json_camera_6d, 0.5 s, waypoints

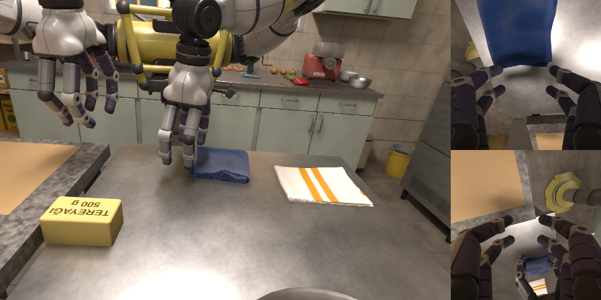R -349 -100 693, -4 84 54, 18 -52 83, 63, tips 29 -44 235, 29 44 235, -29 44 235, -29 -44 234. L -113 -8 767, -15 86 48, -15 46 -88, 113, tips 29 70 234, 29 -69 234, -29 -69 234, -29 69 234. Camera 388, 9 -90 -42
{"right": {"position": [-0.349, -0.100, 0.693], "rotation": [-0.983, -0.134, 0.128, 0.180, -0.524, 0.832], "gripper": 0.063, "thumb": [0.029, -0.044, 0.235], "index": [0.029, 0.044, 0.235], "middle": [-0.029, 0.044, 0.235], "ring": [-0.029, -0.044, 0.234]}, "left": {"position": [-0.113, -0.008, 0.767], "rotation": [0.978, 0.198, -0.059, -0.146, 0.462, -0.875], "gripper": 0.113, "thumb": [0.029, 0.070, 0.234], "index": [0.029, -0.069, 0.234], "middle": [-0.029, -0.069, 0.234], "ring": [-0.029, 0.069, 0.234]}}

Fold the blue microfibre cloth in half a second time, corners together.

{"right": {"position": [-0.349, -0.100, 0.693], "rotation": [-0.983, -0.134, 0.128, 0.180, -0.524, 0.832], "gripper": 0.063, "thumb": [0.029, -0.044, 0.235], "index": [0.029, 0.044, 0.235], "middle": [-0.029, 0.044, 0.235], "ring": [-0.029, -0.044, 0.235]}, "left": {"position": [-0.113, -0.010, 0.771], "rotation": [0.976, 0.205, -0.074, -0.163, 0.461, -0.872], "gripper": 0.091, "thumb": [0.029, 0.058, 0.234], "index": [0.029, -0.057, 0.235], "middle": [-0.029, -0.057, 0.234], "ring": [-0.029, 0.057, 0.234]}}
